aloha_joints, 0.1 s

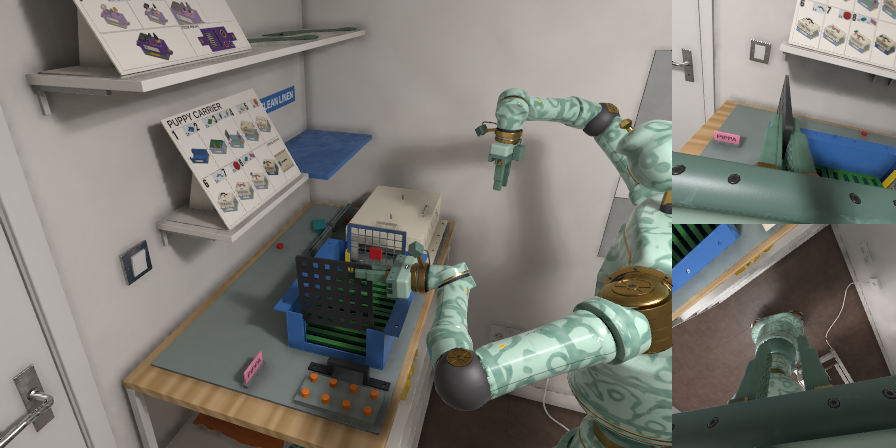R joints 135 36 -103 95 -99 121 -161, 439 -171 1258, 0 1 -100, -3 -100 -1, 29. L joints 75 56 -81 124 24 -104 122, 577 293 1157, 95 31 -9, 32 -95 -1, 6. Torso joints 367. Base. Camera 68 1022 1728, 56 -70 -45, -79 -62 -1
[1.316, 0.971, -1.411, 2.169, 0.420, -1.817, 2.129, 0.05, 2.349, 0.625, -1.794, 1.665, -1.726, 2.104, -2.812, 0.27, 0.367, 0.000, 0.000, 0.000]

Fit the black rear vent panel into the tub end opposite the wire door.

[1.294, 0.968, -1.430, 2.159, 0.346, -1.812, 2.154, 0.00, 2.349, 0.625, -1.794, 1.666, -1.726, 2.104, -2.812, 0.27, 0.367, 0.000, 0.000, 0.000]
